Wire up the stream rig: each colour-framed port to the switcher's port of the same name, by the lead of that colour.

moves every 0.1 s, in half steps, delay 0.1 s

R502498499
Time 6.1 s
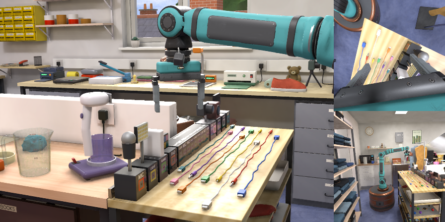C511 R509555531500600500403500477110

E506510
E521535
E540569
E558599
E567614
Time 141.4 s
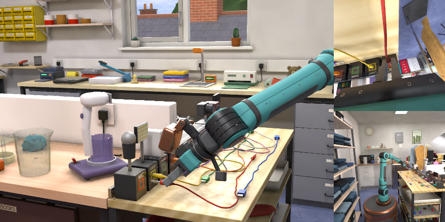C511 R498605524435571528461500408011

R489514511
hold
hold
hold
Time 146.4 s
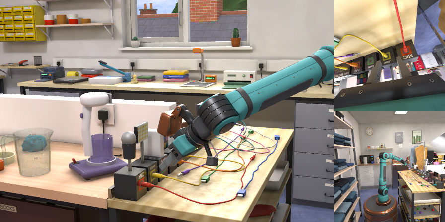C511 R501597541443571542440499420041

R608500600502558499500
R608500599500558500500
R608500598500558500500
R609500598501558498500
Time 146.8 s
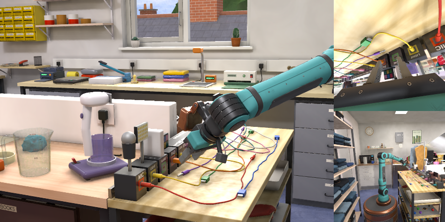C511 R517597556458571557420499441041

R610500600503558499500
R608500600501556498500
R610500598501556498500
R609500598501556498500
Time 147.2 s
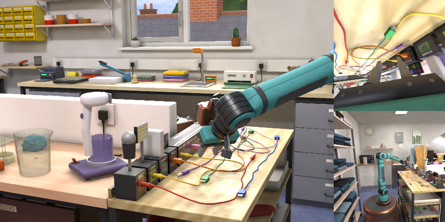C511 R532598571476571566406499467041

R610500597500558500500
R609502597502558500500
R609502598500558500500
R609506599502558498500
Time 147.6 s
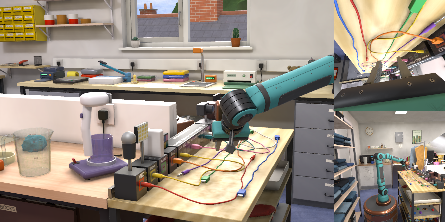C511 R548598586496571570400499495041

R609510599500556498500
R604520592500550498500
R596532583500542500500
R576536566502532500500
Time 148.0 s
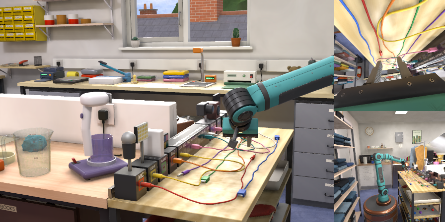C511 R564600600517571568403500524041

R559536549502522499500
R536524530
hold
hold
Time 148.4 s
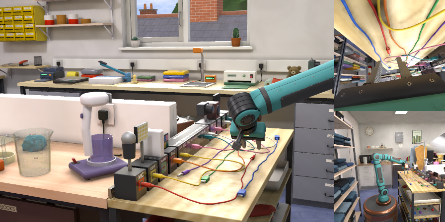C511 R575605609526571566407500538041

R503500501500502500500
hold
hold
hold
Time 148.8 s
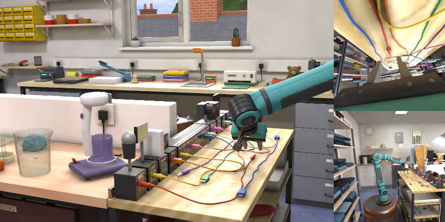C511 R575606610527571565408500539041

hold
R502512506500500500480
R504526514
R503538518
R504540520
